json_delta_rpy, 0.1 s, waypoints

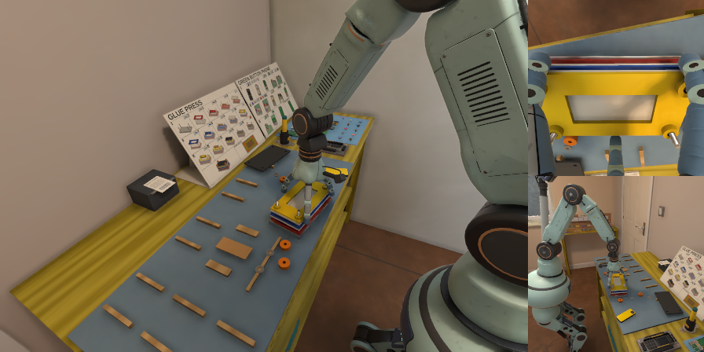R 353 -157 76, 0 0 -100, 63 77 0, 142, tips 0 -83 146, 72 41 146, -72 41 146. Base. Camera 160 396 575, 43 -70 -58, -87 -49 -5

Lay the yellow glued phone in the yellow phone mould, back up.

{"arm": {"position": {"x": 0.0, "y": 0.0, "z": 8.0}, "rotation": {"roll": 0.0, "pitch": 0.0, "yaw": -0.1}, "thumb": {"thumb_x": 0.0, "thumb_y": 7.0, "thumb_z": 0.0}, "index": {"index_x": -5.5, "index_y": -3.0, "index_z": 0.0}, "middle": {"middle_x": 5.5, "middle_y": -2.5, "middle_z": 0.0}}, "base": {"forward": -0.8, "left": -0.1, "turn_left": 0.0}}
